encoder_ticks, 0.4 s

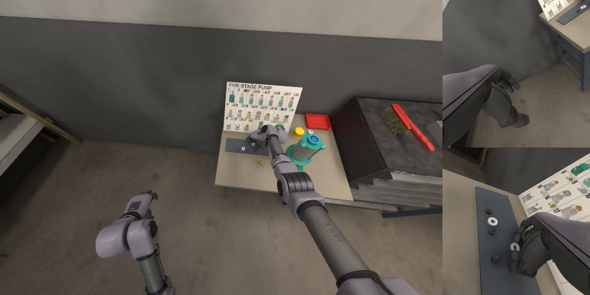R joints 48 7 29 35 -51 -55, 669 -278 764, 0 0 -100, 82 57 0, 7, tips 16 29 108, 22 59 109, 5 44 70, -11 40 62, -27 37 56. L joints -15 -8 140 -7 -88 -9, 346 262 915, -1 6 -100, -100 2 1, 59, tips 15 -10 125, 24 -84 126, 5 -84 125, -14 -85 122, -36 -84 109. Torso joints 478. Base. Camera 225 -9 1574, 48 -7 -87, -14 -99 0
2589,2125,2374,2449,1470,1417,7,16,29,108,22,59,109,5,44,70,-11,40,62,-27,37,56,1878,1960,3641,1972,1043,1949,59,15,-10,125,24,-84,126,5,-84,125,-14,-85,122,-36,-84,109,478,0,0,2048

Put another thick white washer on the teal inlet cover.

2570,2125,2419,2438,1449,1437,0,16,33,106,22,56,108,5,44,66,-11,41,58,-27,39,53,1877,1960,3641,1972,1043,1949,60,15,-9,125,24,-84,126,5,-84,125,-14,-85,122,-36,-84,109,478,0,0,2048
